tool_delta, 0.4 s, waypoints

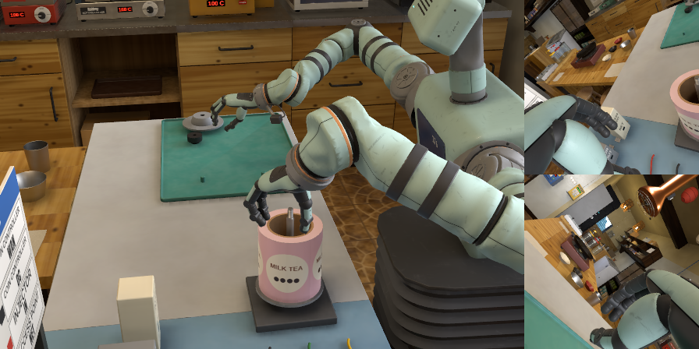R -108 611 1447, -49 85 18, -86 -50 6, 19, tips 13 24 105, 18 55 105, 4 56 105. L 25 473 764, 9 98 15, 89 0 -46, 50, tips 13 -8 105, 18 -71 105, 4 -70 105. Base. Camera 776, -1 46 89, 100 1 0

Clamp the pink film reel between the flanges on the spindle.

R373503570490483532499t500500500i500500500m500500500 L500500500500500500501t500500500i500500500
